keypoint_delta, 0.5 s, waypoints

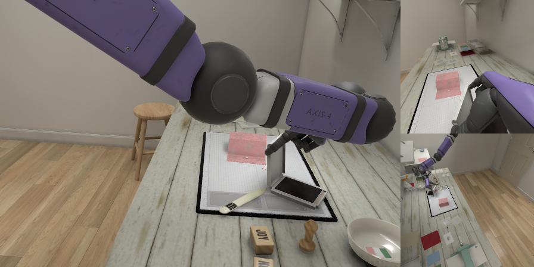R 200 321 713, -55 76 33, 59 8 80, 53, tips 14 -3 122, 16 97 120, 7 32 71, -8 29 65, -17 31 57. Base. Camera 434, 2 39 92, 100 -4 0

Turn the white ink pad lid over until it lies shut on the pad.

R472468515544539468560532482t500493500i500506498m500501508r499500503l500499506 B500500500
